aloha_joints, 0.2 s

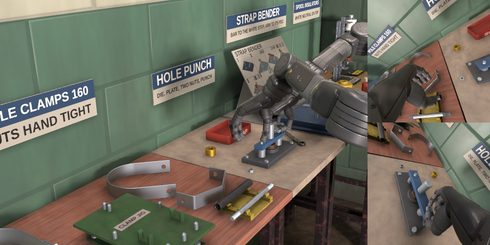R joints 128 41 -120 112 -102 46 -129, 522 -110 58, 1 0 -100, 88 47 0, 3, tips 17 33 106, 19 60 108, 6 43 67, -10 40 59, -21 39 54. L joints 127 48 -100 109 78 -76 63, 536 188 154, 0 0 -100, -100 0 0, 46, tips 15 -16 125, 21 -77 126, 4 -78 125, -13 -78 122, -27 -80 109. Torso joints 192. Base. Camera 247 1334 606, 37 -87 -33, -92 -38 -4
[2.208, 0.839, -1.751, 1.898, 1.365, -1.326, 1.096, 0.48, 0.015, -0.016, 0.125, 0.021, -0.077, 0.126, 0.004, -0.078, 0.125, -0.013, -0.078, 0.122, -0.027, -0.080, 0.109, 2.235, 0.707, -2.088, 1.956, -1.782, 0.804, -2.254, 0.03, 0.017, 0.033, 0.106, 0.019, 0.060, 0.108, 0.006, 0.043, 0.067, -0.010, 0.040, 0.059, -0.021, 0.039, 0.054, 0.192, 0.000, 0.000, 0.000]

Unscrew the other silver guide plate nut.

[2.208, 0.839, -1.752, 1.898, 1.365, -1.326, 1.096, 0.48, 0.015, -0.016, 0.125, 0.021, -0.078, 0.126, 0.004, -0.078, 0.125, -0.013, -0.079, 0.122, -0.027, -0.081, 0.109, 2.207, 0.738, -2.065, 1.909, -1.626, 0.734, -2.578, 0.02, 0.017, 0.033, 0.105, 0.019, 0.060, 0.108, 0.006, 0.043, 0.068, -0.010, 0.040, 0.060, -0.021, 0.039, 0.054, 0.192, 0.000, 0.000, 0.000]
